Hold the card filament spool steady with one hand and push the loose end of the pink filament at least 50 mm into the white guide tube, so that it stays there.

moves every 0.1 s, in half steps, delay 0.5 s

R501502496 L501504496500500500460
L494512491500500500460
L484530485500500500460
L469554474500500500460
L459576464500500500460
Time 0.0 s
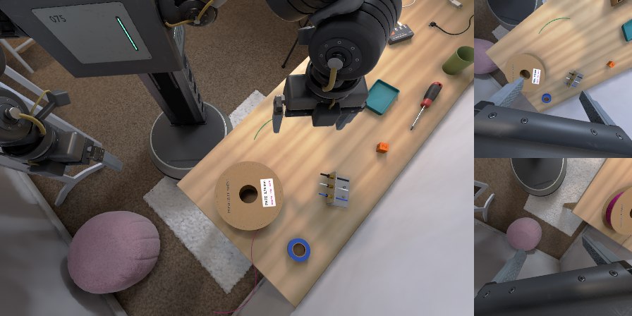C571 R414614283500600499600500501110e358537308 L529603299500600500600500502110e530530356

L450590457502500501460
L448596456500500500460
L446596455500500500468
R501502496 L446598455
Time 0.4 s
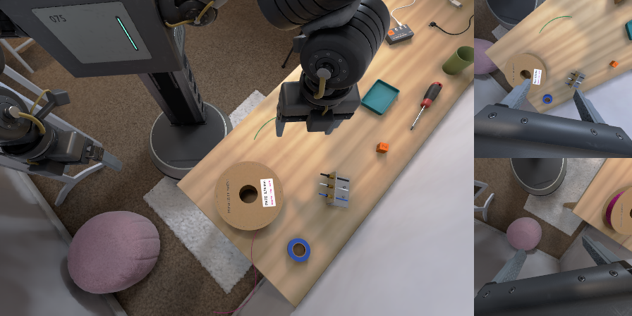C571 R414614284500600499600500501110e358537308 L525611296501600500600500502066e531532353

L445598456e518546466
L446600455e516550465
L450598457
L454594461
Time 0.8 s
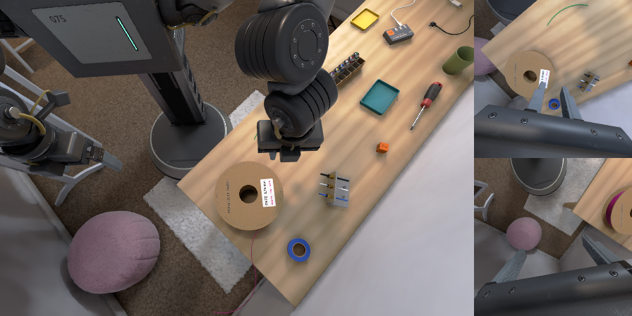C571 R414614283500600499600500501110e358537308 L514630289501600501600499502012e531539340

L460580467
L472560474
L486536482
hold
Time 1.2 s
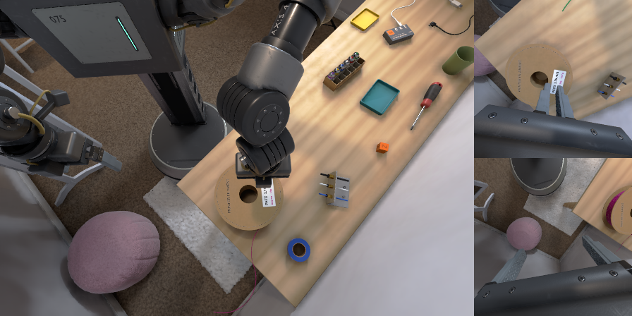C571 R414614283500600499600500501110e358537308 L505647282501600501600499502012e529550325

L499504494
hold
hold
hold
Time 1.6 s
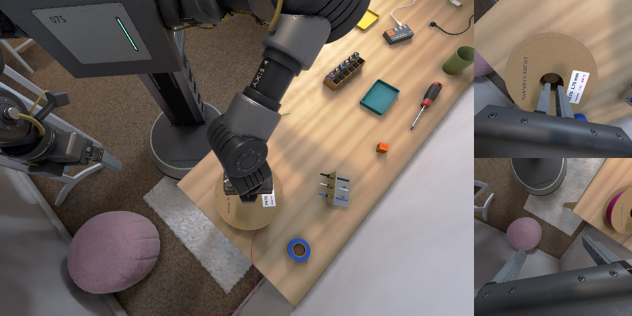C571 R414614283500600499600500501110e358537308 L499659277501600500600499502012e524557316

hold
L502504494
L503506492
hold
hold
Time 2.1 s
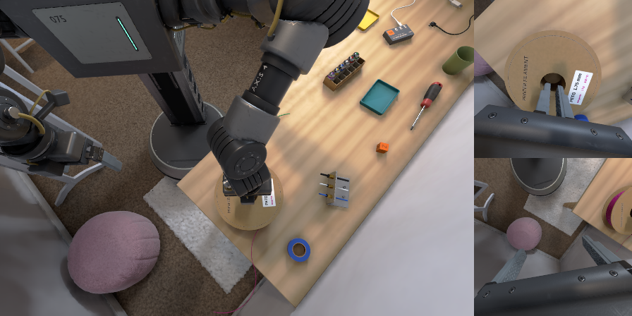C571 R414614283500600499600500501110e358537308 L498659277500600500600500502012e524557316

hold
L500512497
L500524497
L500530497
L501530496
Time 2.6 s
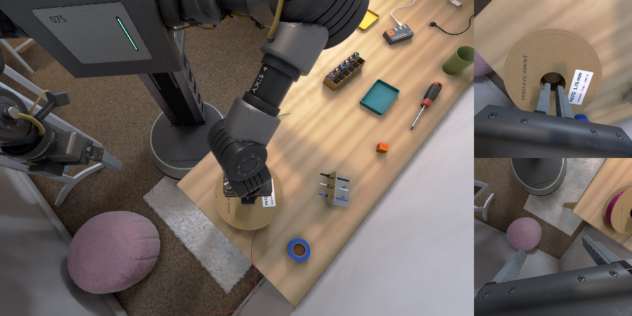C571 R414614283500600499600500501110e358537308 L499660276500600500600500502012e524558316

L502528497
L501526498
hold
L500508497500498500533
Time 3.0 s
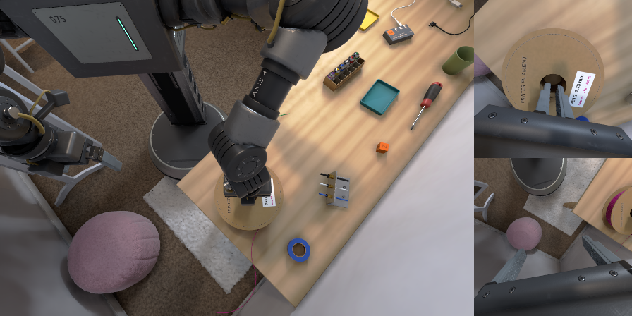C571 R414614283500600499600500501110e358537308 L498663277500600500600500502012e524560314

L501504496
hold
hold
hold
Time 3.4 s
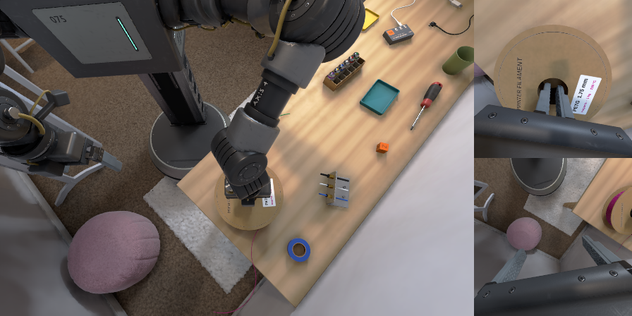C571 R414614283500600499600500501110e358537308 L499667277500600500600500502012e525562313

hold
hold
hold
hold
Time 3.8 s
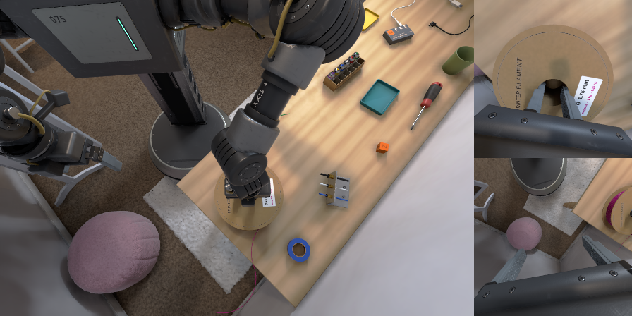C571 R414614283500600499600500501110e358537308 L498667277500600500600500503031e525562313

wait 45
L501500496
L501488496
L501468496
L501428496
L498394496e533436570
L497378498e531432576
R501502498 L498380496e528438573
L501404496e524450565
L499430494e522462557
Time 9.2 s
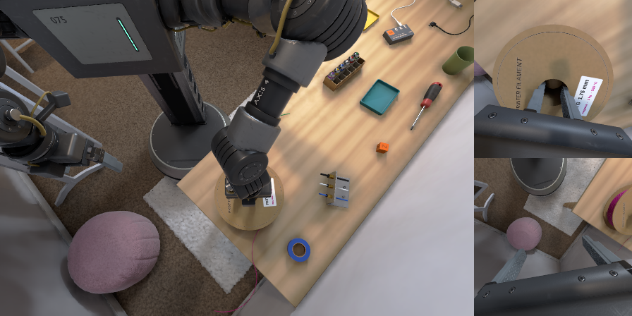C571 R414614283500600499600500501110e358537308 L499662277500600500600500503031e525559315

L499462494
hold
hold
hold
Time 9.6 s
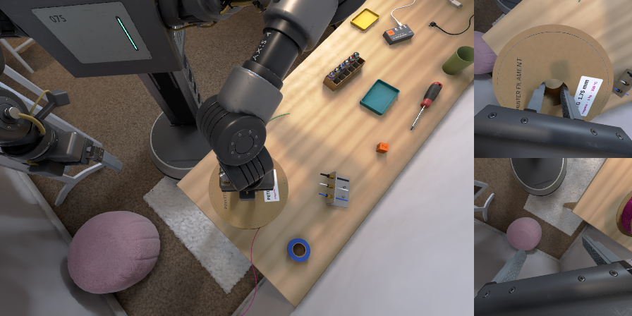C571 R414614283500600499600500501110e358537308 L499640277500600500600500503031e526550322

hold
hold
hold
hold
